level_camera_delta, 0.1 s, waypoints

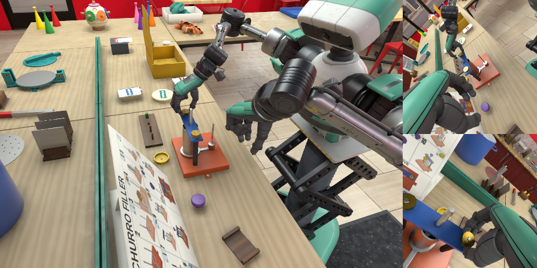R -37 521 789, 0 100 0, -96 0 -29, 20, tips 8 29 124, 24 62 125, 7 65 125, -10 41 57, -22 41 52. L 121 375 448, 0 100 -1, 33 -1 -94, 30, tips 15 -24 125, 24 -69 125, 7 -69 125, -10 -40 66, -21 -39 60. Base. Camera 690, 2 62 78, 100 -4 0

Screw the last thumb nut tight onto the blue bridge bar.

R499499500500530500485t514529489i497488496m499486494r500501499l500501499 L500501500501499500501t500500500i500500500r500500500l500500500 B500500500
